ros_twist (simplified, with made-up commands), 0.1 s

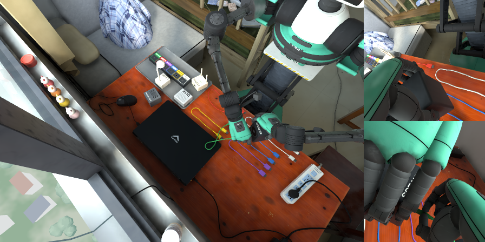R 537 93 99, -24 18 -95, 52 86 3, 0, tips 18 36 106, 19 54 108, 6 45 63, -10 43 55, -23 42 50. L 475 130 147, 0 0 -100, 62 79 0, 59, tips 16 -9 124, 21 -84 125, 4 -83 125, -13 -82 122, -27 -82 109. Base. Camera 906 104 878, -26 -31 -91, -71 70 -3

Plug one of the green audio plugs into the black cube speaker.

right_twist: {linear: {x: 0.001, y: 0.001, z: -0.011}, angular: {x: 0.00, y: 0.00, z: 0.00}}
right_gripper: {position: 0.001}
right_thumb: {thumb_x: 0.000, thumb_y: 0.000, thumb_z: 0.000}
right_index: {index_x: 0.000, index_y: 0.000, index_z: 0.000}
right_middle: {middle_x: 0.000, middle_y: 0.000, middle_z: 0.000}
right_ring: {ring_x: 0.000, ring_y: 0.000, ring_z: 0.000}
right_little: {little_x: 0.000, little_y: 0.000, little_z: 0.000}
left_twist: {linear: {x: 0.000, y: 0.000, z: 0.000}, angular: {x: 0.00, y: 0.00, z: 0.00}}
left_gripper: {position: 0.044}
left_thumb: {thumb_x: 0.000, thumb_y: 0.000, thumb_z: 0.000}
left_index: {index_x: 0.000, index_y: 0.000, index_z: 0.000}
left_middle: {middle_x: 0.000, middle_y: 0.000, middle_z: 0.000}
left_ring: {ring_x: 0.000, ring_y: 0.000, ring_z: 0.000}
left_little: {little_x: 0.000, little_y: 0.000, little_z: 0.000}
cmd_vel: {linear: {x: 0.000, y: 0.000}, angular: {z: 0.00}}
